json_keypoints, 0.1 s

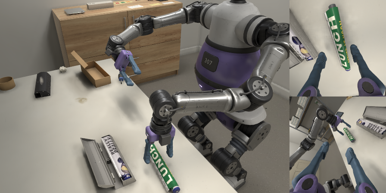R 616 66 224, 0 94 -34, 42 -31 -85, 50. L 656 353 66, 6 -1 -100, -99 9 -6, 70. Camera 929 844 669, -35 -76 -54, -90 44 -3
{"right": {"points": [616.4, -46.5, 264.7, 601.2, 77.0, 253.7, 630.5, 55.7, 194.2]}, "left": {"points": [649.2, 353.9, 185.4, 611.6, 357.3, 63.0, 701.1, 349.1, 68.4]}}

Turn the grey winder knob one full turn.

{"right": {"points": [616.4, -46.4, 264.7, 601.2, 77.2, 253.8, 630.4, 55.9, 194.3]}, "left": {"points": [647.8, 354.6, 224.2, 609.7, 357.7, 101.9, 699.2, 349.7, 106.9]}}
